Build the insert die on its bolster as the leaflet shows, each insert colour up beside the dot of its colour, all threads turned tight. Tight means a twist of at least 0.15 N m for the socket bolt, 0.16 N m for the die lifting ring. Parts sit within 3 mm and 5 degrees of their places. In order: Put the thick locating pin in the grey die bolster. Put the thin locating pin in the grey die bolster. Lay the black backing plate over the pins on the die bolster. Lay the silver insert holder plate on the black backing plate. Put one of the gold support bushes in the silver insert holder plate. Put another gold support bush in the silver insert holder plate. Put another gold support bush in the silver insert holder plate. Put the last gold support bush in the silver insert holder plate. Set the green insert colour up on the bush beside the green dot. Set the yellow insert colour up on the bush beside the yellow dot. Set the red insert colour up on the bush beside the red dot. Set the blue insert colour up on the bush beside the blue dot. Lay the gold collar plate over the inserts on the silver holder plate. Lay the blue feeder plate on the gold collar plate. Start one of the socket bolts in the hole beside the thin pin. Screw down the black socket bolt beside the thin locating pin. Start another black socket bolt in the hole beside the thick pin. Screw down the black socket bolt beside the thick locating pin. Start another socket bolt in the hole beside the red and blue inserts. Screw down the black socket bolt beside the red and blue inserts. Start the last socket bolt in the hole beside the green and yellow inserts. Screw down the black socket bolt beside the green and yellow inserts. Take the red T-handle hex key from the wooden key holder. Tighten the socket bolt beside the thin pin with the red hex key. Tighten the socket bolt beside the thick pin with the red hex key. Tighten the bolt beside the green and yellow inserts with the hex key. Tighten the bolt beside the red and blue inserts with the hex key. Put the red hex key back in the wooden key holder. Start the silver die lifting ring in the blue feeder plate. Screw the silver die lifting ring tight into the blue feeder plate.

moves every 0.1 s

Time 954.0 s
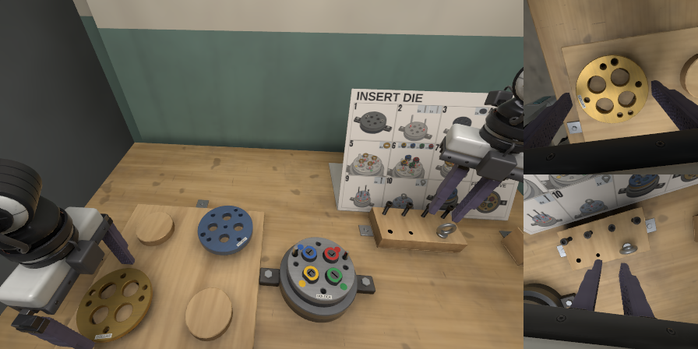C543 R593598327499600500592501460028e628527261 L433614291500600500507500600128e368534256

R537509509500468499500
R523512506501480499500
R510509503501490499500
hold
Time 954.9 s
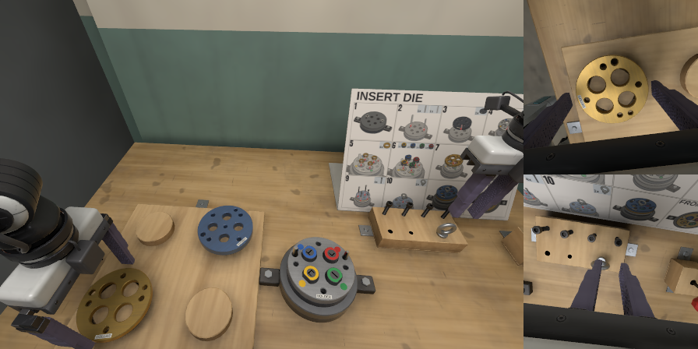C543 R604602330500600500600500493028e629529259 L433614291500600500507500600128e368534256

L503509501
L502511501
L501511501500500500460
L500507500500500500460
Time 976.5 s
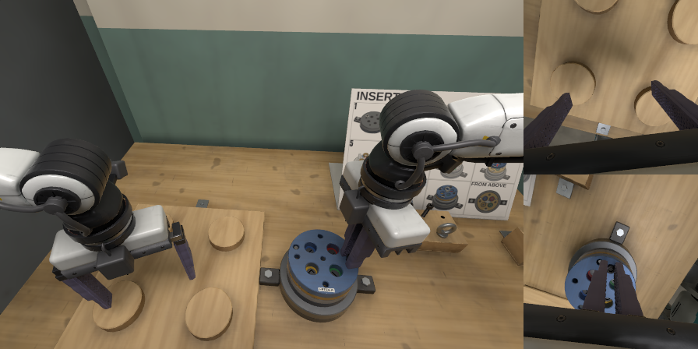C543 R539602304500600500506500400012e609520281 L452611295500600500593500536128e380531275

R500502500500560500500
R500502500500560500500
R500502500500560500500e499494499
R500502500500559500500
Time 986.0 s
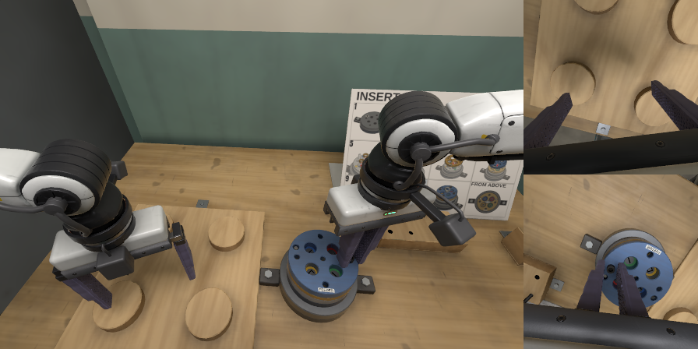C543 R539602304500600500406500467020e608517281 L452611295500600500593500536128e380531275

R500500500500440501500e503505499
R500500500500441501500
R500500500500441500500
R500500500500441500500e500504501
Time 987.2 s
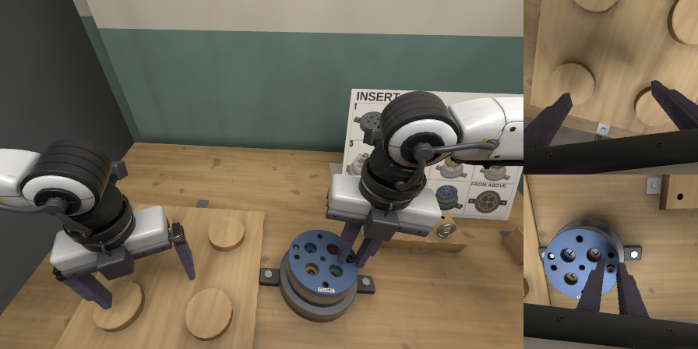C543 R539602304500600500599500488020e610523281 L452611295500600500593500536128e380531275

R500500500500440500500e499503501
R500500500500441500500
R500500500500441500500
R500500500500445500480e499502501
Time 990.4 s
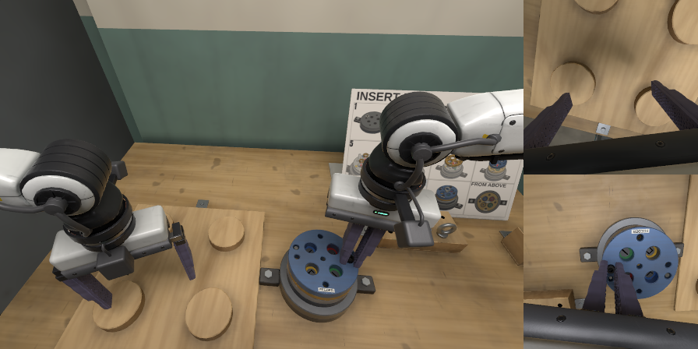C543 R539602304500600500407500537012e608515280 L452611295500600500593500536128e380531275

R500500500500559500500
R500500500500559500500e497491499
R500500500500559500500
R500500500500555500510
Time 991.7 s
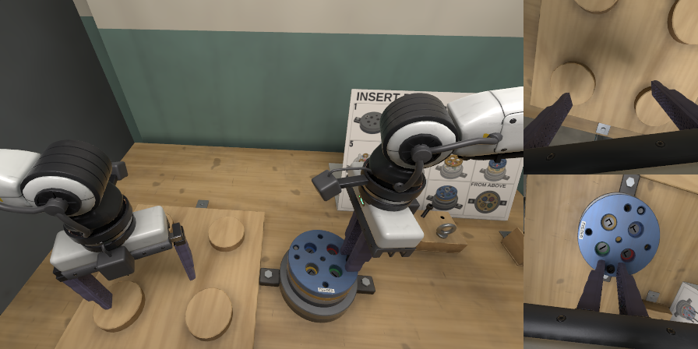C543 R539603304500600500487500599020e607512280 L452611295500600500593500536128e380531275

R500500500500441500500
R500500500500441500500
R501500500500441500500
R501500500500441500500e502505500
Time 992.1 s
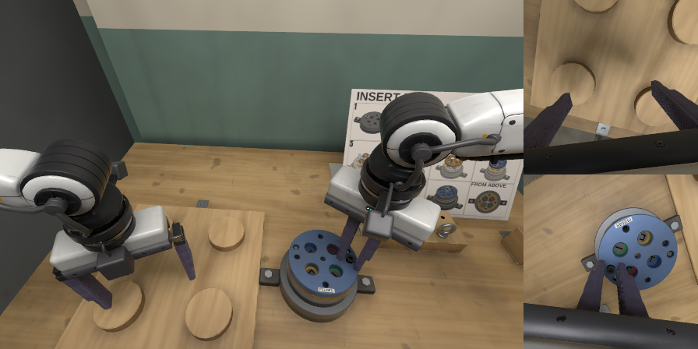C543 R539603304500600500421500562020e608515280 L452611295500600500593500536128e380531275

R500500500500441500500
R499500500501441500500
R500500501501441500500e503505500
R501500500500440500500
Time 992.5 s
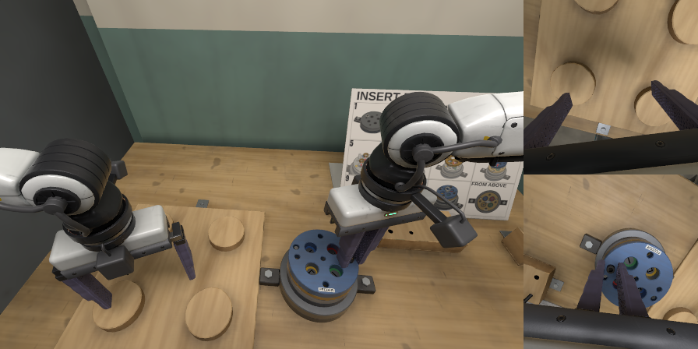C543 R539602304500600500406500467020e608517281 L452611295500600500593500536128e380531275

R500500500500440500500
R500500500500441500500e500505501
R500500500500441500500
R500500500500441500500e501503500
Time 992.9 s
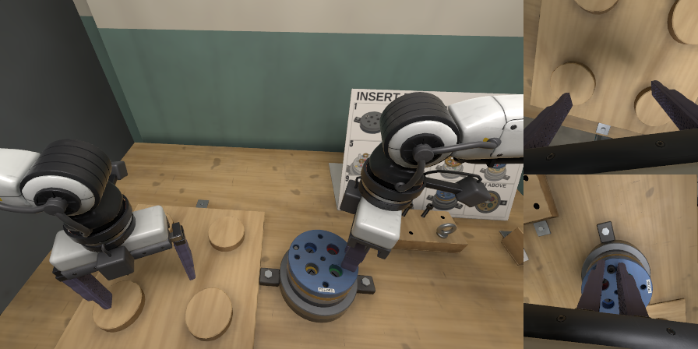C543 R539602304500600500467500405020e609520281 L452611295500600500593500536128e380531275

R500500500500441500500
R500500500500441500500
R500500500500441500500e499503501
R500500500500441500500
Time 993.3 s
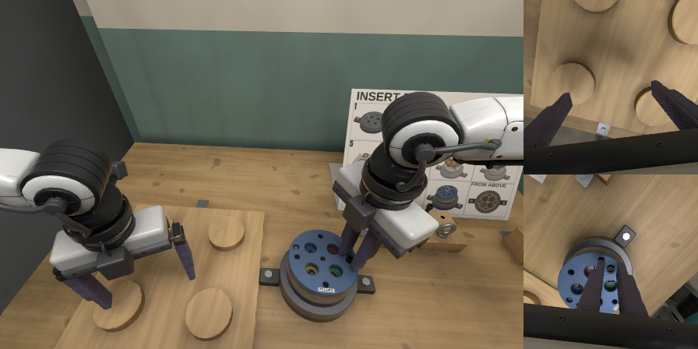C543 R539602304500600500553500415020e610521281 L452611295500600500593500536128e380531275

R500500500500441500500
R500500500500441499500
R500500500500441499500e500501501
R500500499500441500500
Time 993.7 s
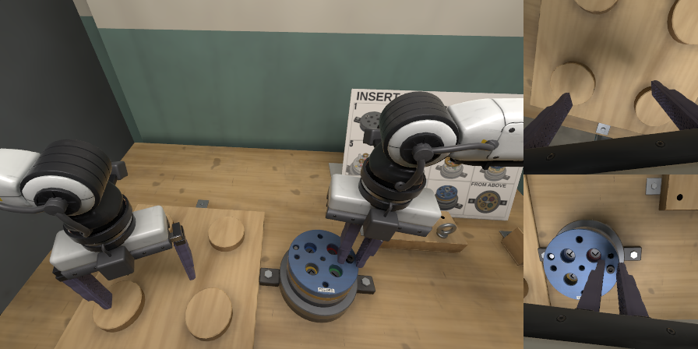C543 R539602304500600500597500477020e610523281 L452611295500600500593500536128e380531275

R500500500500440500500
R500500500500440500500e499503501
R500500500500441500500
R500500500500445500480
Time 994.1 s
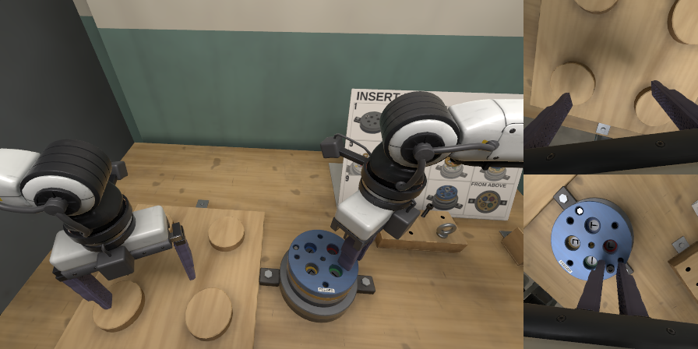C543 R539602304500600500571500570020e610525281 L452611295500600500593500536128e380531275

R500500500500466500500
R500500500500488500500
hold
hold
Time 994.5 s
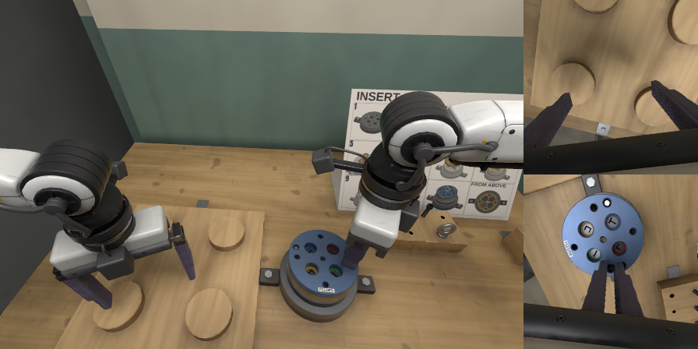C543 R539602304500600500546500589012e610526281 L452611295500600500593500536128e380531275

hold
R500500500500504500500
R500500500500525499500e500495500
R500500500500547499500
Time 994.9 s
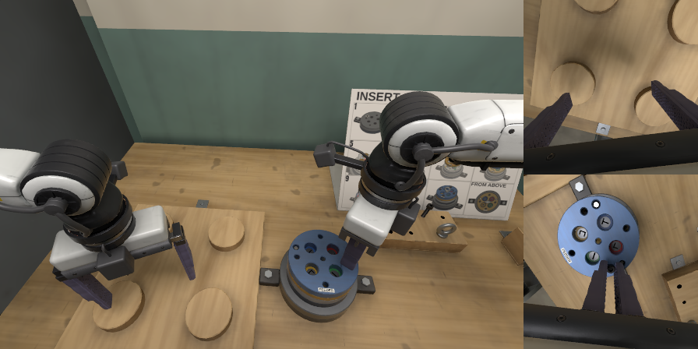C543 R539602304500600500568500574012e610525281 L452611295500600500593500536128e380531275

R500500500500557500500
R500500500500559500500e500495499
R500500500500559500500
R500500500500559500500
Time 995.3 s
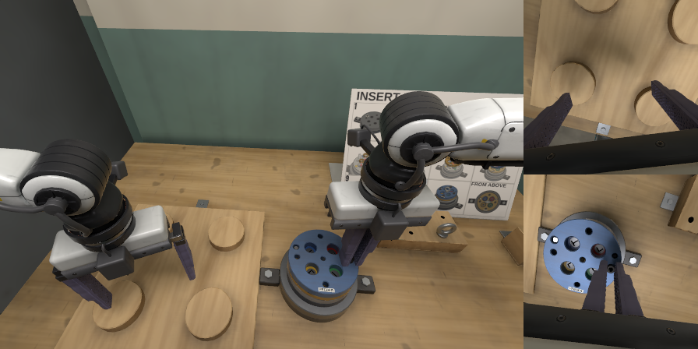C543 R539602304500600500600500494012e610523281 L452611295500600500593500536128e380531275

R500500500500559500500e499497500
R501500500500559500500
R501500500500559500500e499494499
R501500500500560500500
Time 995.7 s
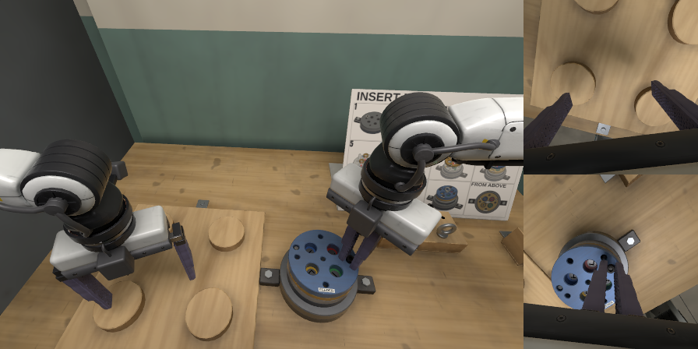C543 R539602304500600500558500419012e610522281 L452611295500600500593500536128e380531275

R501500500500560500500
R501500500500559500500e499494499
R501500500500559500500
R501500500500559500500
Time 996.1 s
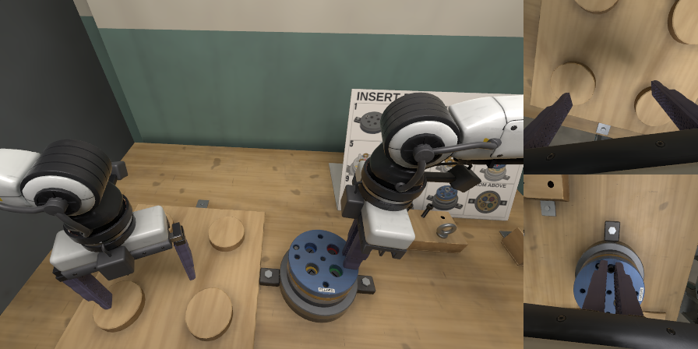C543 R539602304500600500473500404012e609520281 L452611295500600500593500536128e380531275

R501500500500559500500
R501500500500559500500e496493500
R501500500500559500500
R501500500499560500500
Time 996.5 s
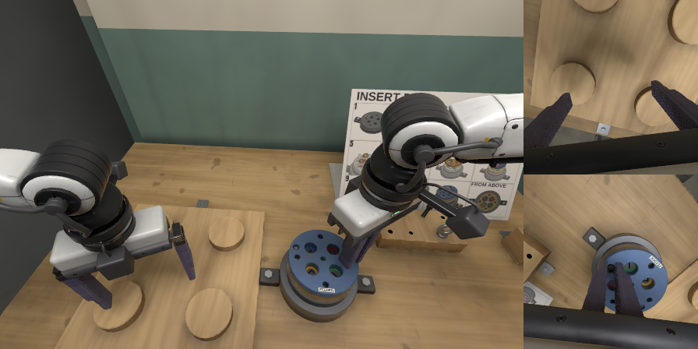C543 R539602304500600501408500461012e609517280 L452611295500600500593500536128e380531275

R501500500499560500500e497494500
R501500500500559500500
R501500500500559499500
R500500500500559499500e495492501
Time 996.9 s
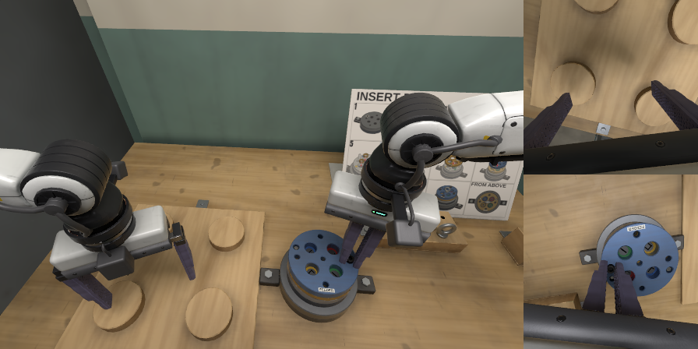C543 R539603304500600500412500548012e608515280 L452611295500600500593500536128e380531275

R500500500500559500500
R500500500500559500500
R500500500500559500500e497492499
R500500500500555500510
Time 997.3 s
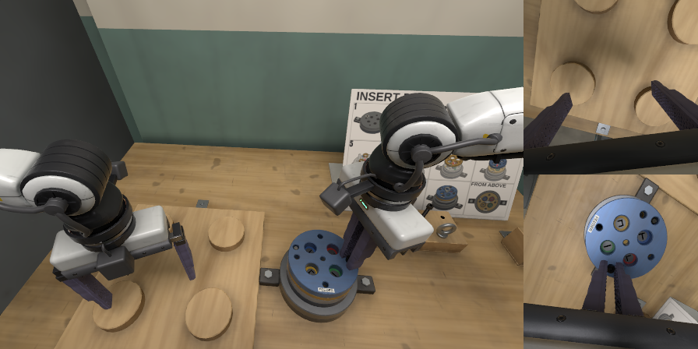C543 R539603304500600500481500598012e607512280 L452611295500600500593500536128e380531275

R500500500500535500508
hold
hold
R500500500500500500500
hold
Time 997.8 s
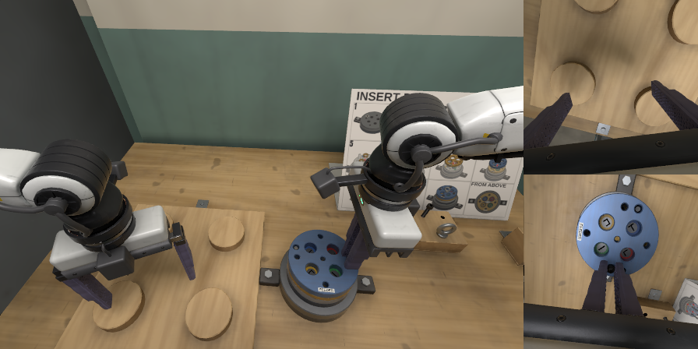C543 R539603304500600500502500600012e606511280 L452611295500600500593500536128e380531275

hold
hold
hold
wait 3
R500491500500500500508
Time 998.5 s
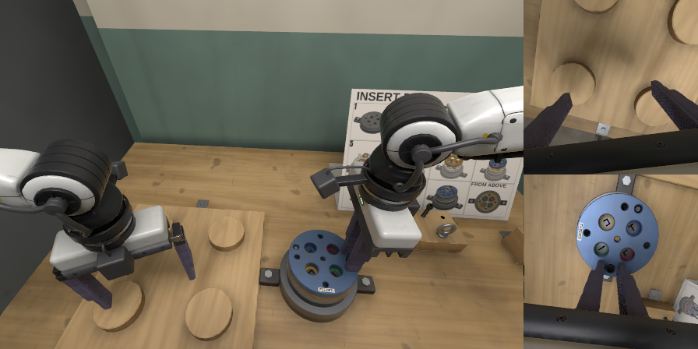C543 R539603304500600500501500600020e606511280 L452611295500600500593500536128e380531275

R501483501500498500500
R504484505500491500500
R508489509500481500500
R515496516500466500500
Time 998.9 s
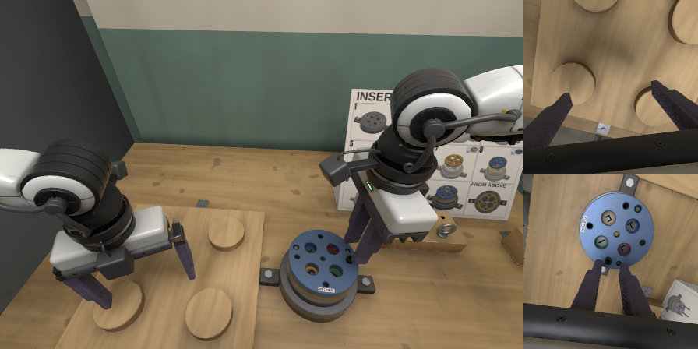C543 R541596306500600500487500599028e608510278 L452611295500600500593500536128e380531275

R520502522500453500500e508510497
R523505526500446500500
R523506526500443499500
R523507526501443499500
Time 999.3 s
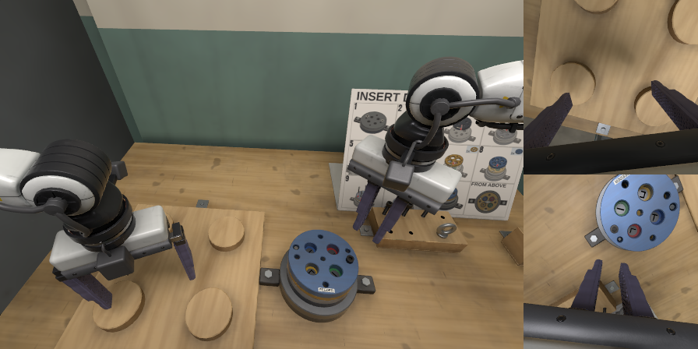C543 R550598317500600500421500562028e612516277 L452611295500600500593500536128e380531275

R523508526501443500500
R524508526500443500500e504510500
R523508526500444500500e501509502
R522508526501445500500e501510502
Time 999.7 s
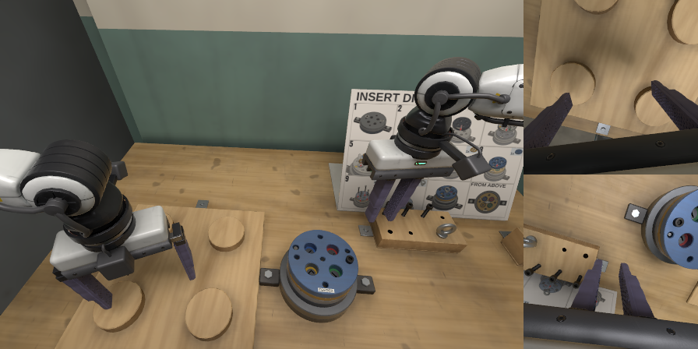C543 R560601328500600499402500482028e614521277 L452611295500600500593500536128e380531275

R522507525501445500500e500508502
R522505525501446500500
R521504524501448500500
R516502518501460500500
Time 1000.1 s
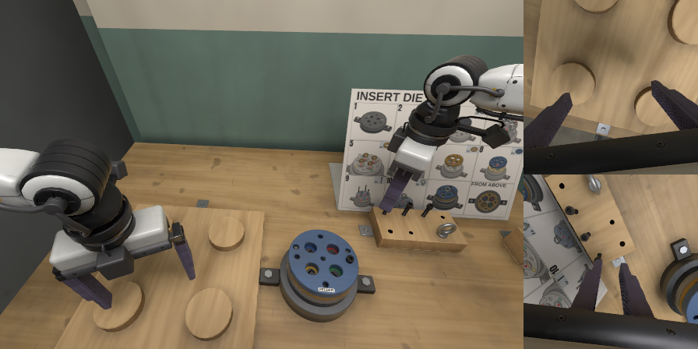C543 R570604339499600500445500417028e613525278 L452611295500600500593500536128e380531275

R510501511500474500500
R505501506500486499500
hold
hold
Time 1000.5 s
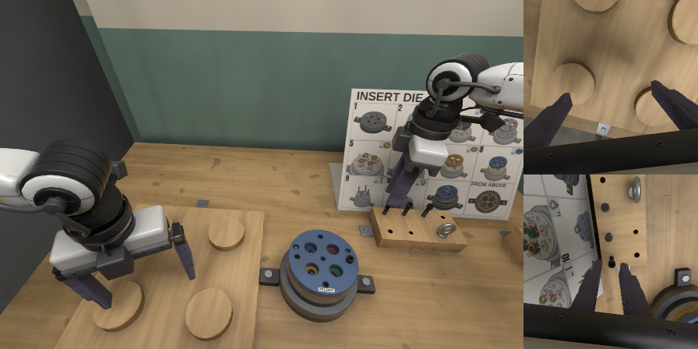C543 R573604342500600500467500405028e613526279 L452611295500600500593500536128e380531275

hold
R500505499
R500510498
R501512498
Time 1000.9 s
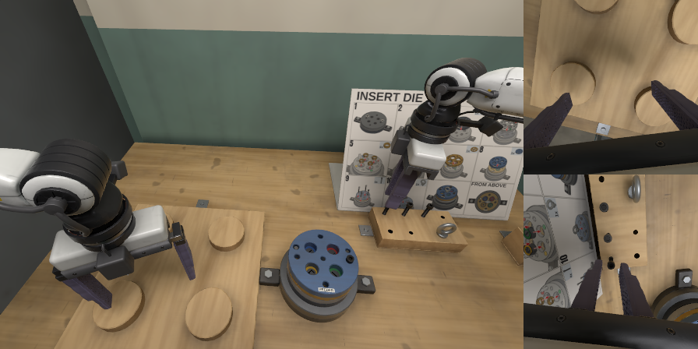C543 R573606342500600500467500406028e613527279 L452611295500600500593500536128e380531275

R501511500500500500472
R500507500
R499503500
hold
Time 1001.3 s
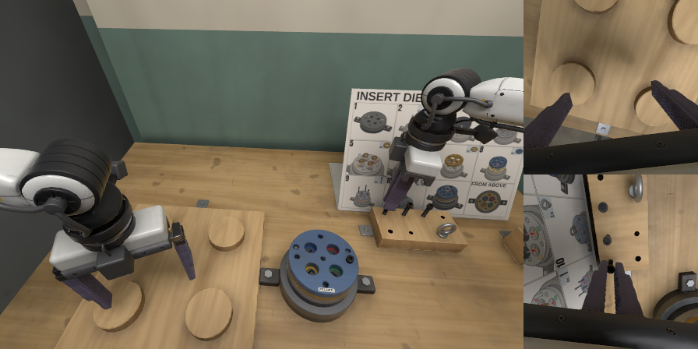C543 R573609342500600500467500406012e613528280 L452611295500600500593500536128e380531275

hold
hold
hold
R500493500
R500483500
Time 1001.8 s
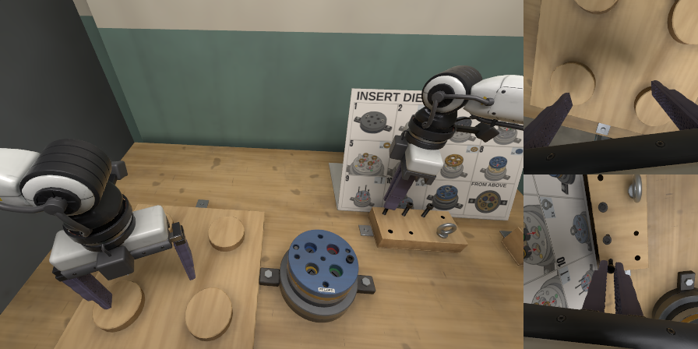C543 R573608342500600500467500406012e613528280 L452611295500600500593500536128e380531275

R500469500
R498458499500497500500
R491454494500487500500e498478496
R483456489500475500500
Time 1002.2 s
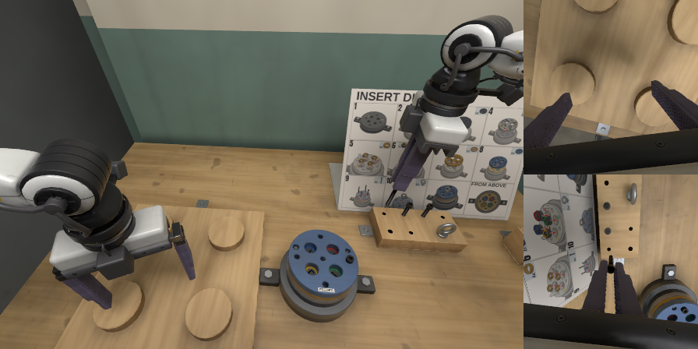C543 R571592341500600500475500403012e613521278 L452611295500600500593500536128e380531275

R475466484500463500500
R469478481499454500500
R467490480499449500500
R466497479500447500500
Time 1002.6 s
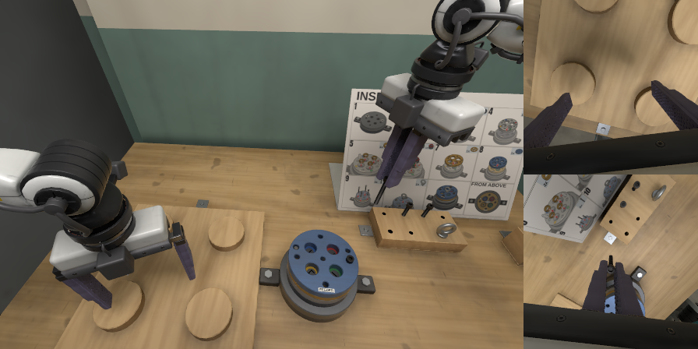C543 R557581332500600500549500413012e611517278 L452611295500600500593500536128e380531275

R466500478500447500500e492497506
R466501478499448500500
R465500479499448500500
R465500479499448500500
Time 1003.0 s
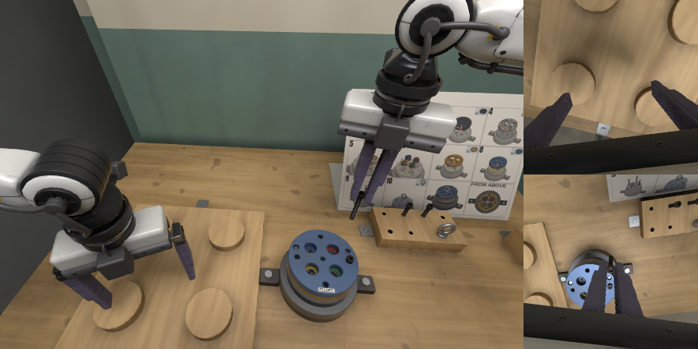C543 R542581322500600500597500474012e606517282 L452611295500600500593500536128e380531275

R466500479499448500500
R466500479500448501500e484500511
R466501478500447501500e482499511
R466500478500448500500e479502513
